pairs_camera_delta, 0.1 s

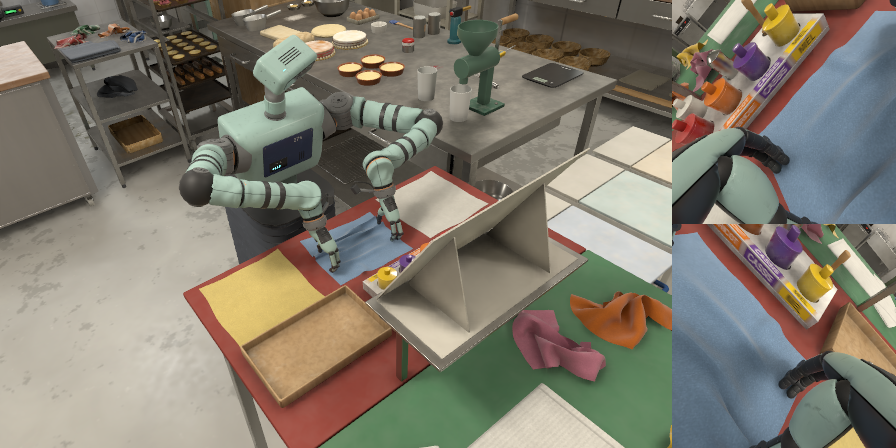R -24 100 1433, -6 65 76, 55 66 -52, 60, tips 13 1 104, 18 74 105, 3 73 105. L 154 18 1515, -6 64 76, -55 -66 51, 60, tips 12 -1 104, 18 -74 105, 4 -74 105. Base. Camera 1828, -7 -78 -62

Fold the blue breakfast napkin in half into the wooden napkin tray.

R: position x=+6 y=+9 z=-4 rotation rx=+0.2 ry=-0.2 rz=+0.2 grip=+10 thumb thumb_x=+0 thumb_y=+0 thumb_z=+0 index index_x=+0 index_y=+9 index_z=-1 middle middle_x=+0 middle_y=+11 middle_z=+0 | L: position x=+7 y=+8 z=-4 rotation rx=+0.3 ry=-0.2 rz=+0.1 grip=+10 thumb thumb_x=+0 thumb_y=+0 thumb_z=+0 index index_x=+0 index_y=-11 index_z=-2 middle middle_x=-1 middle_y=-9 middle_z=+0 | base forward=+0 left=+0 turn_left=+0.0
